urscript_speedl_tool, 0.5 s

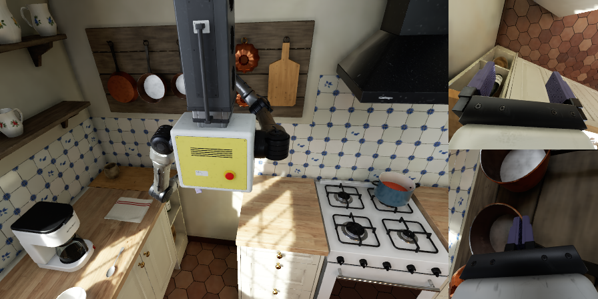R -128 396 1483, -52 47 71, -33 -88 35, 3. L -223 1099 1296, 13 99 4, 7 3 -100, 94. Base. Camera 1178, -2 53 85, 100 5 0

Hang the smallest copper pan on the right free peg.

speedl(in_tool([0.001, -0.002, 0.002, 0.00, 0.01, 0.01]), a=5) # right
rq_move(169) # right
speedl(in_tool([0.000, 0.000, 0.000, 0.00, 0.00, 0.00]), a=5) # left
rq_move(0) # left
set_base([0.000, 0.000, 0.000])
